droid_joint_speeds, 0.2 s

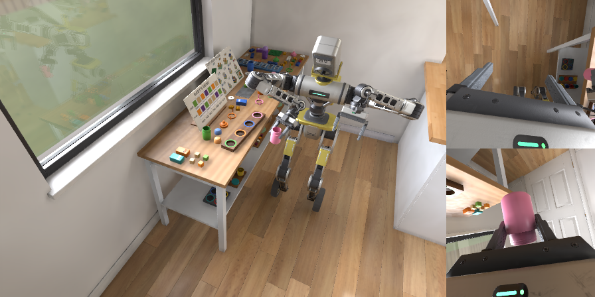R joints 115 25 -116 138 53 -104 -46, 413 -146 209, 77 -32 -54, 39 92 0, 56. L joints 114 53 -79 113 98 -98 51, 426 199 342, 37 -7 -93, -17 -98 0, 110. Torso joints 387. Base. Camera 1647 157 1196, -67 -35 -66, -45 89 -2

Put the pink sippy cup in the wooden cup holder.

[0.01, 0.01, 0.00, 0.05, 0.00, -0.03, 0.04, 0.58, 0.03, 0.01, 0.02, 0.05, 0.02, -0.02, 0.04, 0.00, 0.000, -0.023, 0.000, -0.06]
